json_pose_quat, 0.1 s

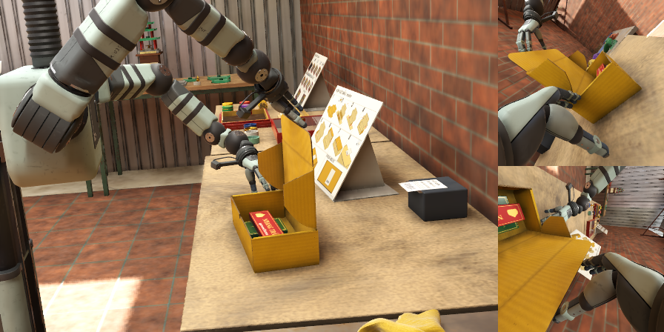R 574 3 285, 67 1 -75, 2 100 3, 81, tips 13 -10 103, 18 89 104, 4 90 105, -11 90 102. L 516 213 59, 14 -46 -88, -24 84 -48, 81, tips 13 11 103, 17 -90 104, 3 -93 104, -11 -90 102. Base. Camera 261 -1328 537, 14 96 -25, 98 -16 -7
{"right": {"position": [0.574, 0.003, 0.285], "rotation": [0.357, 0.016, 0.934, 0.009], "gripper": 0.081, "thumb": [0.013, -0.010, 0.103], "index": [0.018, 0.089, 0.104], "middle": [0.004, 0.090, 0.105], "ring": [-0.011, 0.090, 0.102]}, "left": {"position": [0.516, 0.213, 0.059], "rotation": [0.041, -0.134, 0.959, -0.246], "gripper": 0.081, "thumb": [0.013, 0.011, 0.103], "index": [0.017, -0.090, 0.104], "middle": [0.003, -0.093, 0.104], "ring": [-0.011, -0.090, 0.102]}, "base": [0.000, 0.000, 0.000]}

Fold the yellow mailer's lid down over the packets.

{"right": {"position": [0.543, 0.003, 0.278], "rotation": [0.356, 0.015, 0.934, 0.008], "thumb": [0.013, -0.011, 0.103], "index": [0.018, 0.090, 0.104], "middle": [0.004, 0.090, 0.106], "ring": [-0.011, 0.091, 0.101]}, "left": {"position": [0.515, 0.212, 0.054], "rotation": [0.037, -0.135, 0.961, -0.240], "index": [0.017, -0.089, 0.104], "middle": [0.004, -0.086, 0.106]}}
